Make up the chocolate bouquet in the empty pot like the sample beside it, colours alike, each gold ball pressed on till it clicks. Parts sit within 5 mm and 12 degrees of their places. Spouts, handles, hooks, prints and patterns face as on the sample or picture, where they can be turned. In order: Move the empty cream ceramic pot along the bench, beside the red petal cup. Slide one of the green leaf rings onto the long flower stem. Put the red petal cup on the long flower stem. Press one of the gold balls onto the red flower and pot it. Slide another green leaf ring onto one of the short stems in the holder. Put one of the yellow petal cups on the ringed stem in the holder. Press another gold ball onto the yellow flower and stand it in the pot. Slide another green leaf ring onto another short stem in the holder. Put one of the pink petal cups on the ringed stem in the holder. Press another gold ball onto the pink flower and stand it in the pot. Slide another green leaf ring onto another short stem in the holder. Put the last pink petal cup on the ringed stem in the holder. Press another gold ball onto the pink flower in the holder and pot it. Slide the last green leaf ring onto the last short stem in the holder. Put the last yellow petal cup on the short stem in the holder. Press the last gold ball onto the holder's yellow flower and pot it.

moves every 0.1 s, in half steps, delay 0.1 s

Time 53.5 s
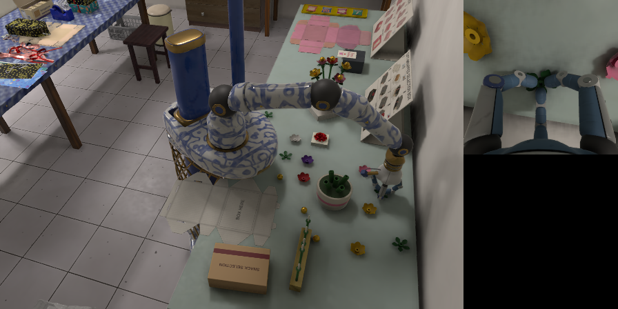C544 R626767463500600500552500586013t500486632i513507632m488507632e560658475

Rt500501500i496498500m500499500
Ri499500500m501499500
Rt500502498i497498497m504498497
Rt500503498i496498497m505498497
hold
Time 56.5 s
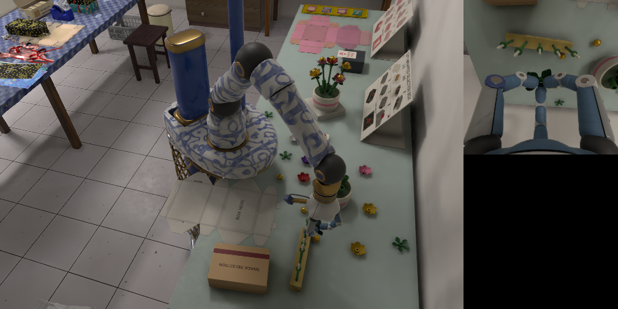C544 R547718397500600500567500575009t500487632i511507632m489506632e506614453

R454502460
R475502478500502500500
R491502491
hold
hold
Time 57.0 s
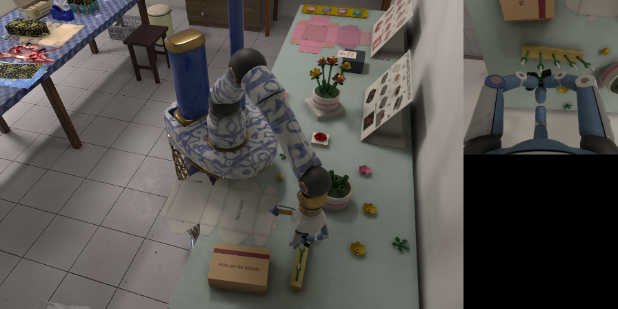C544 R536718387500600500568500573009t500487632i511507632m489506632e501616449

hold
R500510500
R500520500
R500524500
R499520502
R499518502
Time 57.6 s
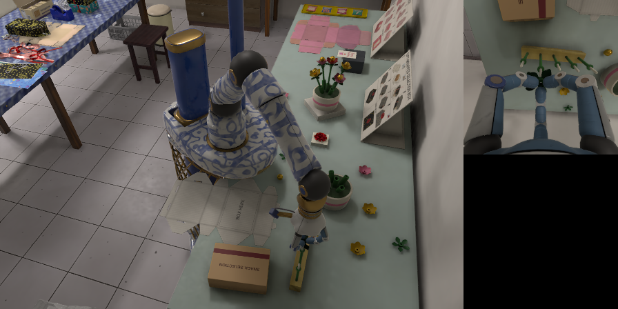C544 R536722387500600500568500573009t500487632i511507632m489506632e502617448

R500516500
R500522500
R501526498
R501526498i496496497
R501522498i497497497m504498497
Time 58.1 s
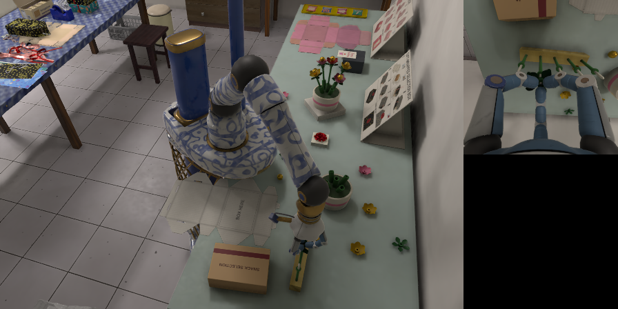C544 R536727387500600500568500573009t500487632i511507632m489506632e503619446

R500514500t500501499i499499499m501499499
Rt500499500i500501500m499500500
Ri501501500m498501500
Rt500498500i502502500m498501500
Rt500496500i504502500m495503500
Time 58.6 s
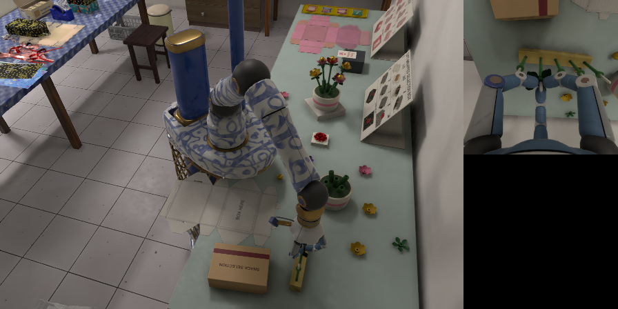C544 R536731387500600500568500573010t500487632i511506632m489506632e503621445

Rt500496500
hold
R500496500
R500484500
R499468502t500497500i503502500m498501500
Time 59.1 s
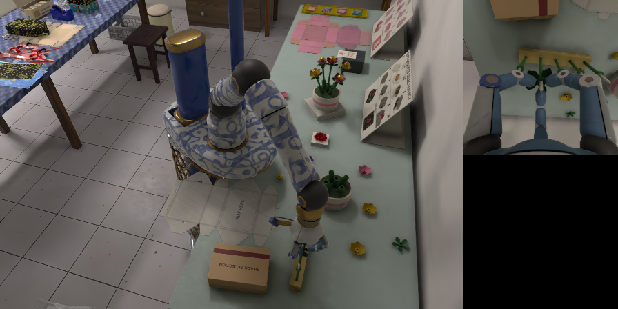C544 R536730387500600500568500573020t500482632i515509632m484509632e503621445

R501452512t500492500i507504500m493504500
R505448528502498501500t500487500i512507500m489507500
R511466553502494501500t500489501i510506501m490506501
R514492576502492501500e505468548
R517508595501492503500
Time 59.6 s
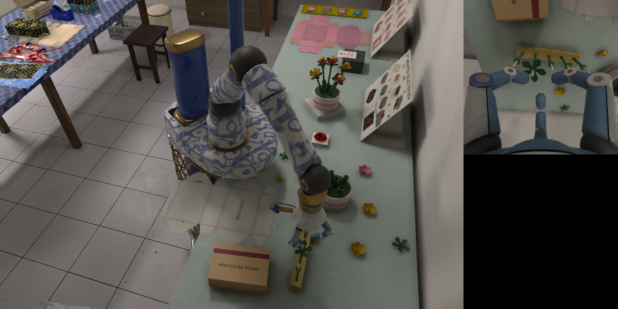C544 R538720393500600501567500574043t500470633i525514633m475515633e502614452

R518516602501490503500
R519520605504490502500
R519522605504490502500
R519520605504490502500
R518520602502490501500
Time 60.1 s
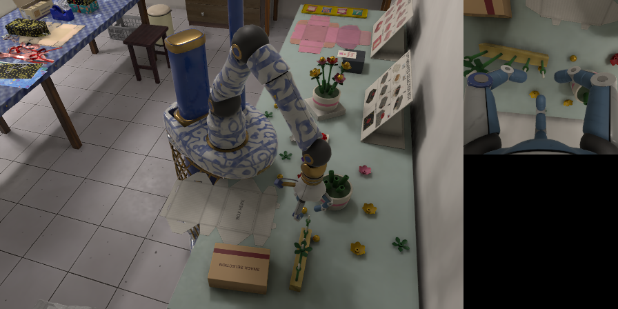C544 R543724417498600501561500579048t500468633i528516633m472516633e504607464

R518522602502490501500
R519522605504490502500
R519520605504490502500
R520520603504492502500
R518524602502492501500
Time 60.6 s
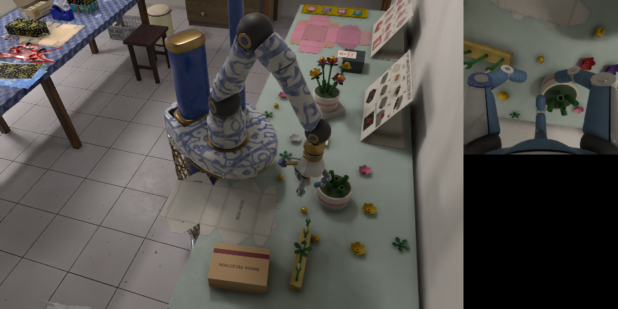C544 R549730448497600502553500585048t500468633i528516633m472516633e508604473

R519530600502490501500
R517542595504490502500
R516556588504492502500
R514568576502494501500
R511572564502494501500
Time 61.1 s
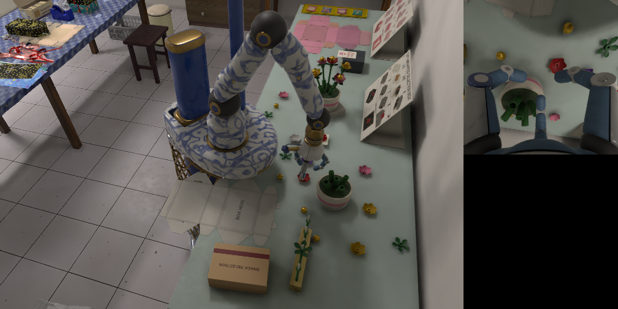C544 R554741474495600503546499589048t500468633i528516633m472516633e519607479

R507558543
R505538524501498498500
R501518512
hold
hold
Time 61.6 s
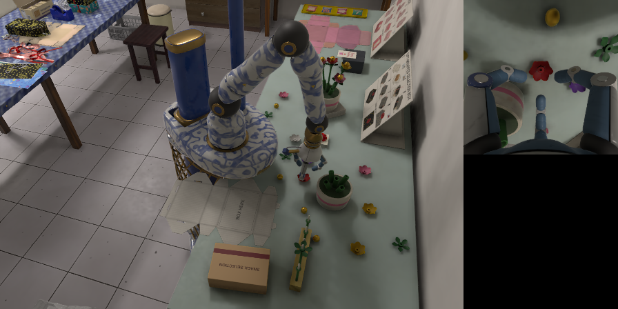C544 R556754485495600504543499590048t500468633i528516633m472516633e533614481

hold
R498514499
R497528501502498501500
R499536502
R498538499
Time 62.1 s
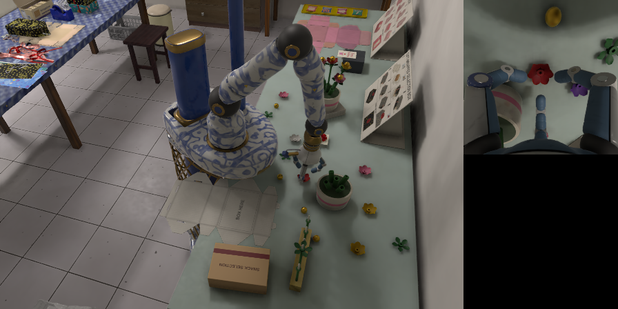C544 R556757485495600504542498591048t500468633i528516633m472516633e535617480

R497534501
R497526501
hold
R500504500
R500500500
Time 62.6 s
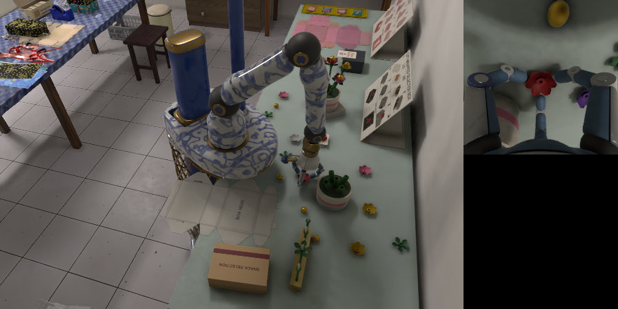C544 R556765485495600505542498591048t500468633i528516633m472516633e541622480

Rt500505499i496498499m504498499
hold
hold
Rt500504500i496497500m504497500
Rt500506500i496497500m504497500
Ri496498500m504497500
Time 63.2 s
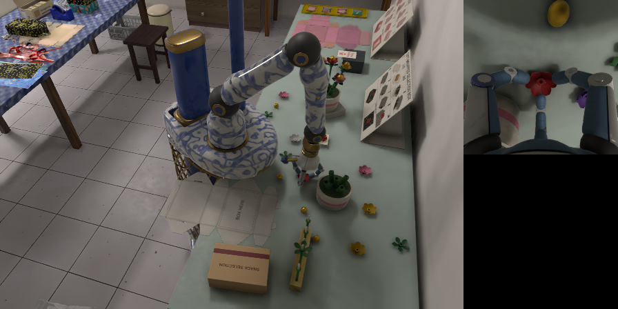C544 R556765485495600505542498591039t500473633i524514632m476514632e541623480

Rt500501499i498499499m501499499
Rt500502498i496497497m504498498
R500492500m504498497
R500476500
R498456495500502500500
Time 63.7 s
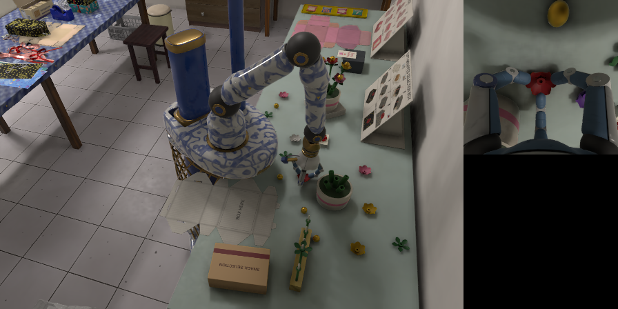C544 R556764485495600505542498591036t500474633i523513633m477513633e541622480

R496436485500504500500
R495420472500508500500
R493412457500512500500
R489416441500514500500e416452498
R487428426498518499500e428462499
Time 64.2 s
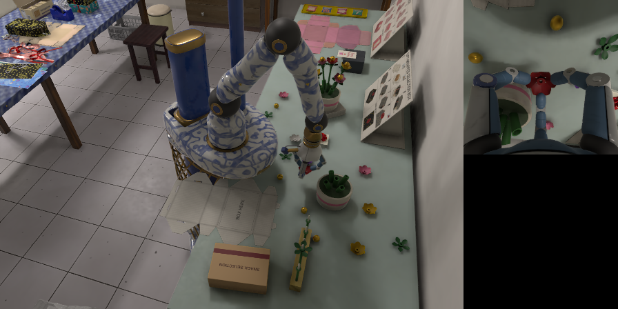C544 R555749481495600504546498589036t500474633i522513632m477513632e524609478

R485442415498524499500e442476494
R484454403497526501500
R482462398497526501500
R482466398497526501500
R482468398498526499500
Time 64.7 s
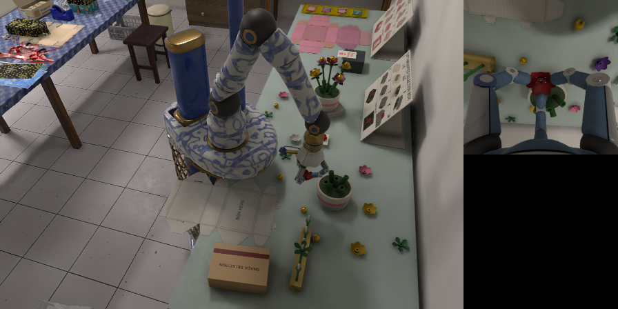C544 R551732459497600504563499578036t500474633i522513632m477513632e509603476

R481470400498526499500
R482470398497528501500
R482470398496528500500
R482472398496526498500
R482472398496526498500
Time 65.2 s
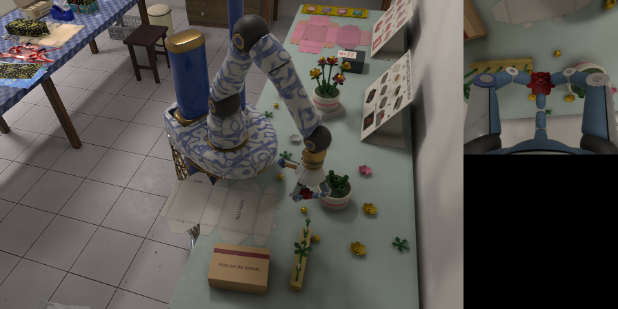C544 R545723429498600503582500558036t500474633i522513632m478513632e504604470

R482474398496528500500t500503498i497499499m503497499
R482476398497528501500
R482482398498526499500
R482490398496526498500
R485496417496522498500
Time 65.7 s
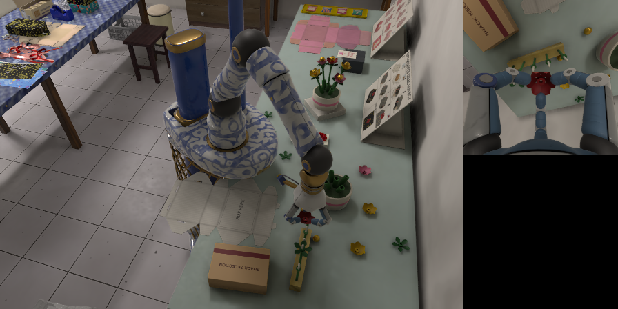C544 R539716401499600502593500536036t500475632i522513632m477513633e504610459

R488500442497516501500
R495500467497510501500
hold
R499500497498500499500
hold
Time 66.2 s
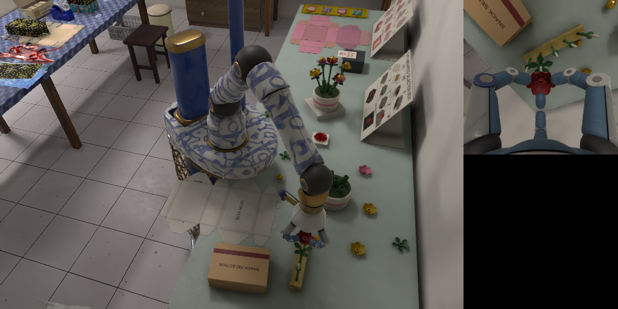C544 R536716387499600501597501523036t500475632i522513632m477513633e505615452

hold
R499512502505500498500
R497522503511502496500
R497526501509502495500
R499522502505502498500
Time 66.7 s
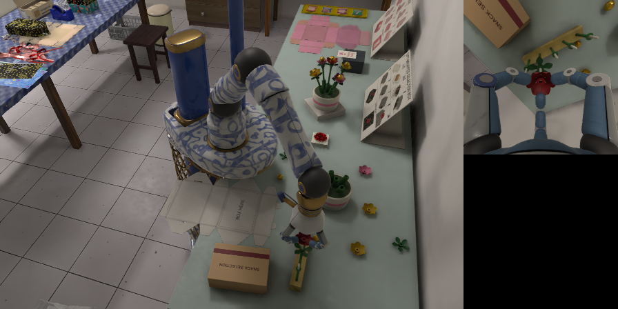C544 R536718388501600504597498523036t500475632i522513633m477513633e504617450

R499520502
R498520499
R500522500t500502500i497497498m504498498
R500522500t500501500i498498499m503499499
R500514500i499499500m501500500
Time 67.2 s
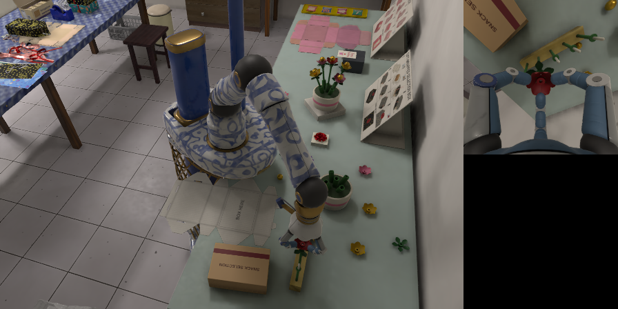C544 R536724388502600506598497522036t500475632i522513633m477513633e505619447

R500506500t500500499i500501500m499500500
Rt500499500i501501500m498501500
Rt500497500i502502500m497501500
Rt500496500i504502500m496502500
Rt500495500i504502500
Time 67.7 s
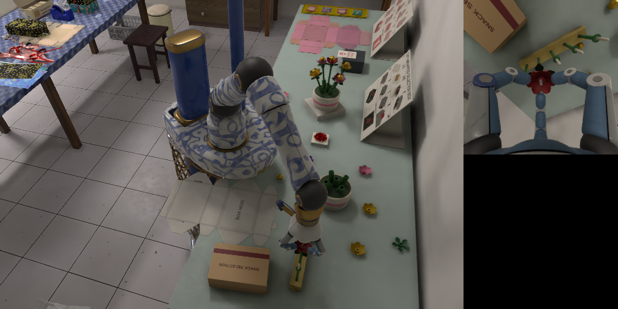C544 R536726388502600506598497522037t500474632i523513633m476514633e505620446

hold
Rm499501500
hold
R500496500
R500486500
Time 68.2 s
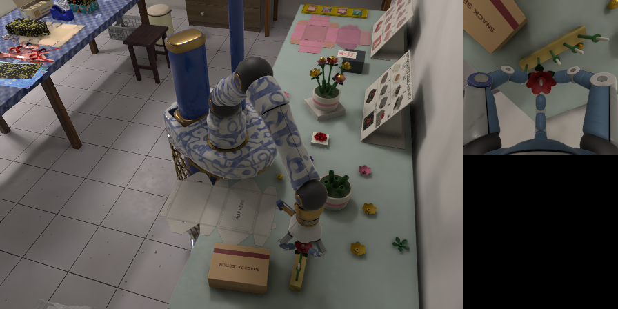C544 R536726388502600506598497522047t500469632i527516633m473516633e505620446

R501472503500498500500t500502500i497498500m503498500
R511466514497492507500t500507500i495497500m505497500
R523468528494488515500t500509500
R534482541493482521500t500506500i495497500m505497500
R537498549491480525500t500499500i499499499m501499499
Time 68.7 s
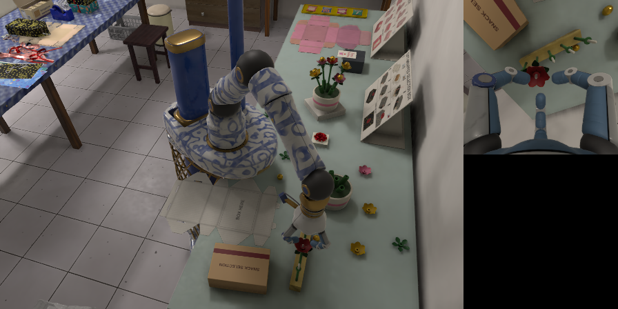C544 R538720391497600504596502527037t500475632i523513633m477513633e507617451

R539514550489478524500t500501499i496498498m504498498
R539524550489478524500t500501500i498499500m502499500
R539532550490478526500t500499500i499499500m501499500
R539538550490478526500t500501499i497498499m503498499
R541546551489478524500t500499500i499500500m501500500
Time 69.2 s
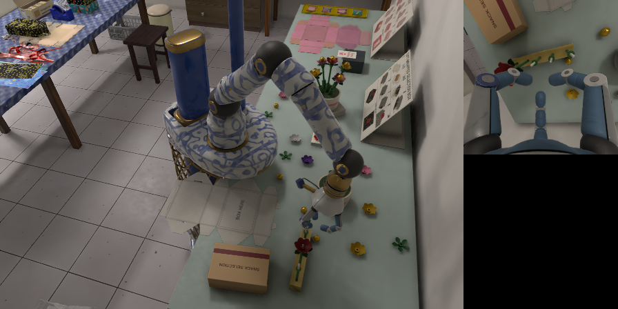C544 R548724403474596492586526544030t500477632i520511632m480511632e520617459

R538556552489478524500t500502500i497499499m503499499
R534572548489480524500t500501501i501501501m499501501
R531584542491482520500t500502500i499499500m502499500
R527588534493486516500t500501501i501500501m499501501
R519584526495488511500
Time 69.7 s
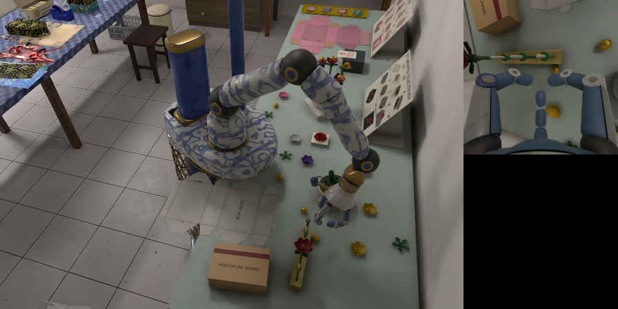C544 R558740415457587478568548555027t500478632i518511632m482511632e539628465

R512564516497492507500i501501501
R507540510498496504500
R502520505
hold
hold
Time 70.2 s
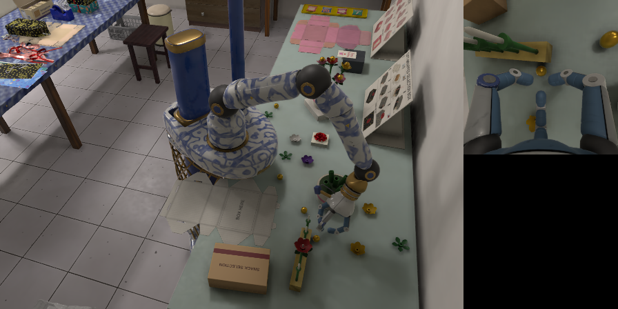C544 R561755419452584472561554558028t500478633i519511633m481511632e548640466

hold
hold
R494512495
R487524490
R483530488
R482530487
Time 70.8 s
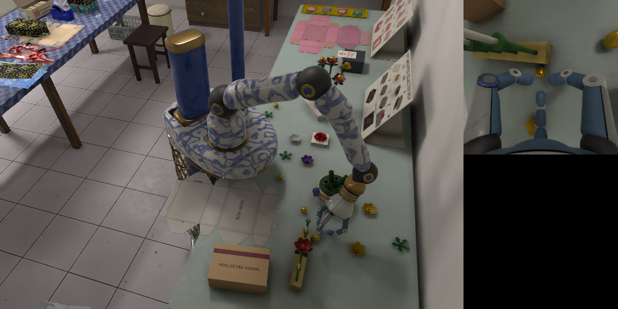C544 R559758418453584473561554558028t500478633i519511633m481511632e548641465

R485526489
R488520492
R493512497
hold
hold
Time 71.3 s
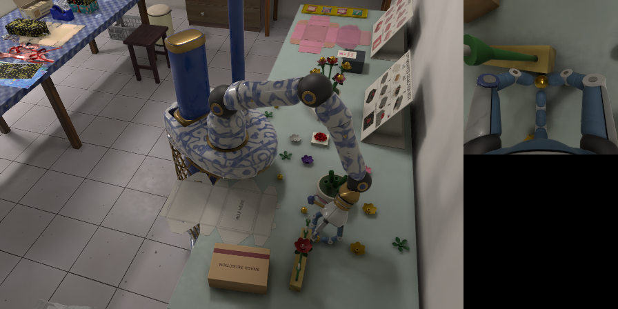C544 R556764416453584473561554558028t500478633i519511633m481511632e549645463

Rt500503500i498498500m502498500
Rt500506500i496497500m504497500
Ri496497500
Rt500504500i495497500m504498500
Rt500504500i495497500m504498500
Rt500504500i495497500m504498500
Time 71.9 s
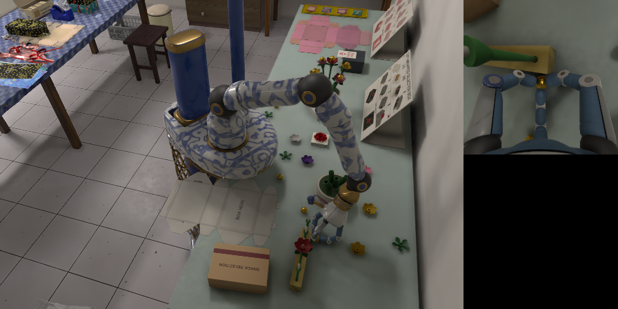C544 R556764416453584473561554558018t500484633i515508633m485509633e549645463

Rt500501498i498499498m502499498
Rt500503496i494497495m505497495
Rt500506495i491495493m509495493
Ri490495493
R500498500t500507496
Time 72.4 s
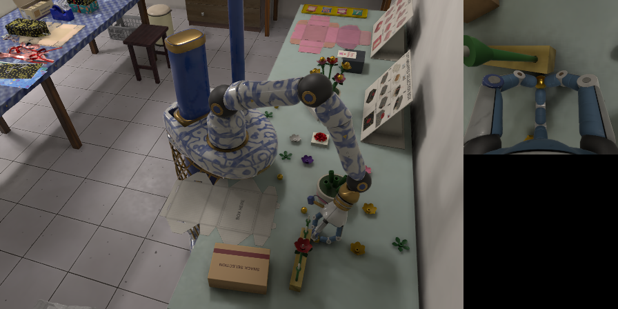C544 R556764416453584473561554558016t500484633i513507633m485508633e549645463

R502486501m510495494
R509476504
R528478515m510495493
R546488525t500504497i493496495m508496495
R548502526
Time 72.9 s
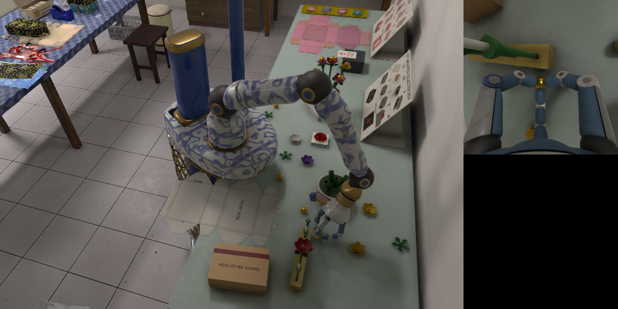C544 R559760417453584473561553558016t500485633i513508633m485508633e549643464

R539514522
R523518512
R507520503t500503498i495497497m506497497
Rt500501499i498499499m502499499
R500504500t500499500i501500500m499500500
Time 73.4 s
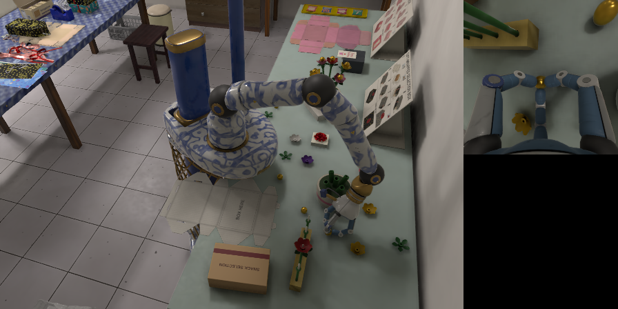C544 R567763422452584473561554558016t500484633i513508633m485508633e553648466

Rt500498500i501501500m499501500
Rt500498500i502501500m498501500
Rt500495500i505503500m495503500
Rt500494500i506504500m495503500
hold
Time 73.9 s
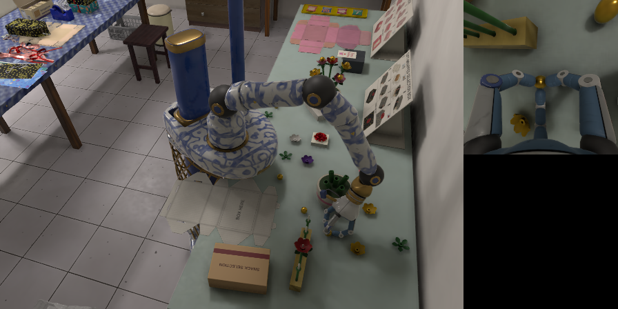C544 R567764422453584473561554558019t500482633i515508633m484509633e553648466

hold
hold
R500498500
R505488504
R510478507501500498500
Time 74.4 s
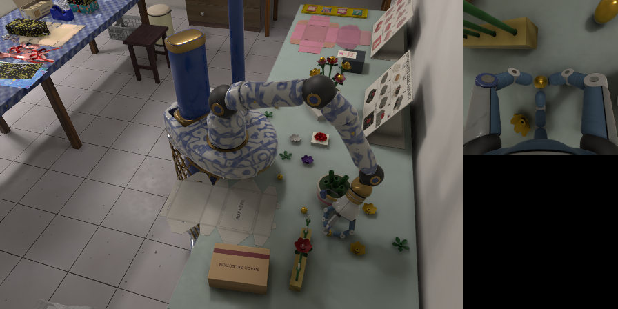C544 R567764422453584473561554558031t500477633i520512633m480511633e553648466

R512470508505500489500
R507468503511502481500
R498476499515504476500e461450480
R493484497517506472500
R491488496516506470500
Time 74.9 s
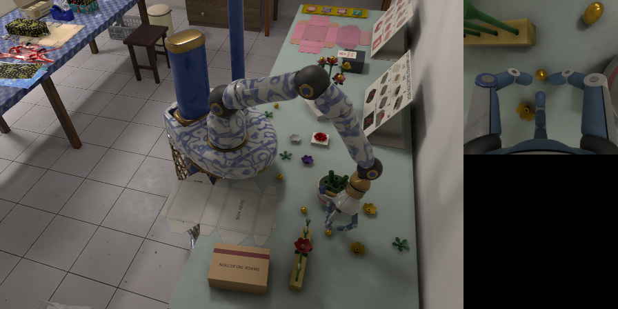C544 R569757423465592480569539561031t500477633i520512633m479511633e547639464

R490488493516506470500
R490488493517504471500
R492488494517504471500
R491490496517504472500
R493490497512504477500
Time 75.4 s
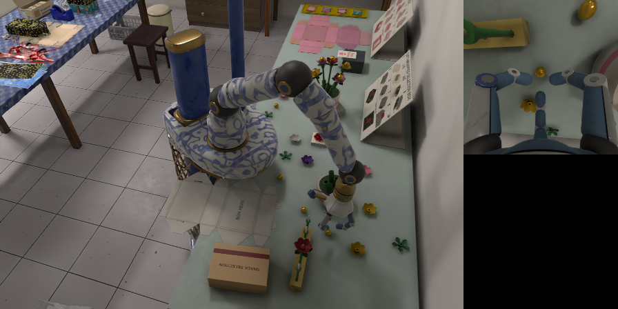C544 R567755422491599495579510561031t500477633i520512633m479511633e532629455

R495494496508504486500
R498498499
hold
hold
R501514498
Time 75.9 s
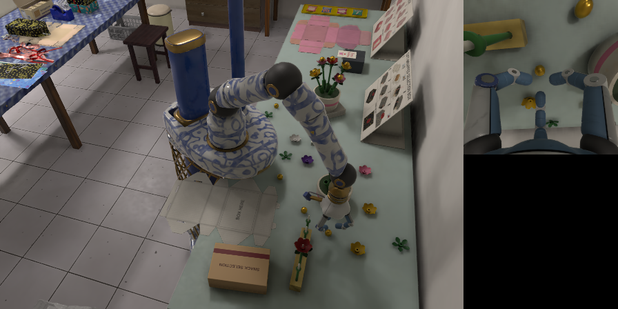C544 R567754422500600500580500559031t500477633i520512633m479511633e524627450

R502530496
R501538498
R500540500
R501534498498500499500
R501526498
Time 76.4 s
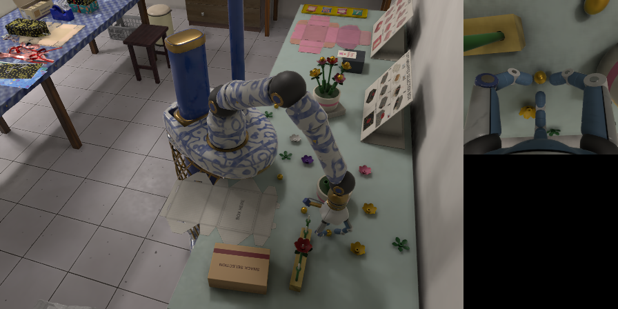C544 R567762421499600500580500559031t500477633i520512633m479511633e527632448

R500514500
hold
hold
Rt500504500i497498500m503499500
Rt500506500i495497500m505498500
R500500500
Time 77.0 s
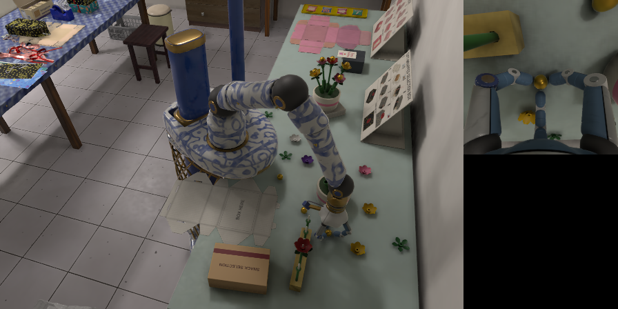C544 R567765421500600499580501560031t500477633i520512633m480511633e529635447

Rt500504499i495497499m505497499
Rt500504500i495497500m505497500
Ri495497500m505497500
Rt500501499i496498498m503498498
Rt500507494i489493490m511494490
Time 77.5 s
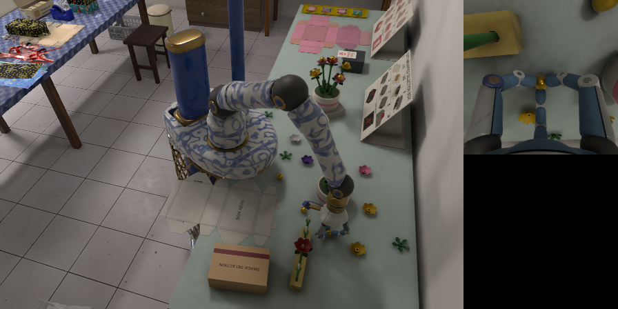C544 R567765421500600499580501560017t500484633i514508634m486508633e529635447

Rt500508493i487492489m513493489
Rt500508494i488493490m512494491
R500496500
R500484500t500509494i487492490m513493490
R498466499i487492489m514493490
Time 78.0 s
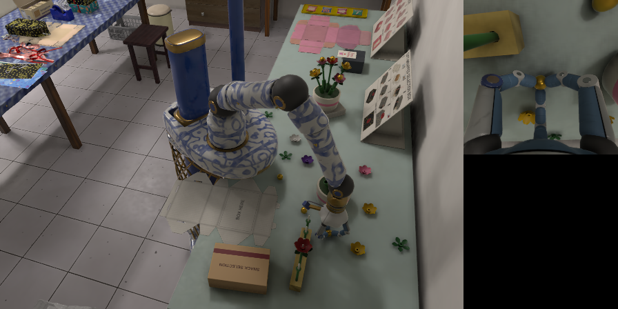C544 R567765421500600499580501560016t500483632i513508633m486507633e529635447

R496444498t500510493i486491488m515492489
R494424493500502500500
R487410485500506500500t500511493i485491487m516492488
R479404478502508501500t500511492i484490486m517491487
R467410461502512501500
